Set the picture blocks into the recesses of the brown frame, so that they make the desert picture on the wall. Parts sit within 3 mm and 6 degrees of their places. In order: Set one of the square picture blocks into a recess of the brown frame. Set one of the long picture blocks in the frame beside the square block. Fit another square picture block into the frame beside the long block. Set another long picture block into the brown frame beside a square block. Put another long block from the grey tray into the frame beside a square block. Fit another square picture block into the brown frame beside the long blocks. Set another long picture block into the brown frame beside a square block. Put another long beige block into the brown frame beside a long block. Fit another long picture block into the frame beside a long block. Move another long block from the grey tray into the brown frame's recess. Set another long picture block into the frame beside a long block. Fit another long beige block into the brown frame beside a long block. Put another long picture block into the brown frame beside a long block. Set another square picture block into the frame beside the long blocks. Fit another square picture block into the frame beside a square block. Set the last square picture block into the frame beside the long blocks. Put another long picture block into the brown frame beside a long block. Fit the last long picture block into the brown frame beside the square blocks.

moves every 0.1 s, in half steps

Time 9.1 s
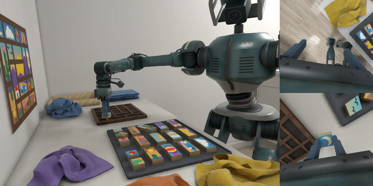C511 R457566486500600499495499400036e496510553 L605513374500600500426500567110e677477379

R459506588501460502500
R465512576500462500500
R475520554500468500500
R486526532501476502500
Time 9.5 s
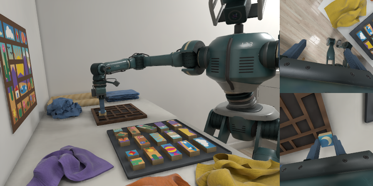C511 R449569505500600499525499403036e500510561 L605513374500600500426500567110e677477379

R495524513501486502500
R498520504
hold
R500504500
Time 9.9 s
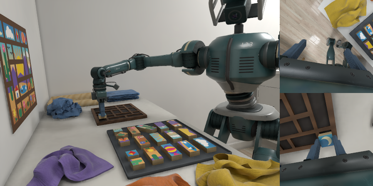C511 R448573507499600499531500405036e500510561 L605513373500600500426500567110e677477379

hold
hold
R500506500
R501512502
R501512502
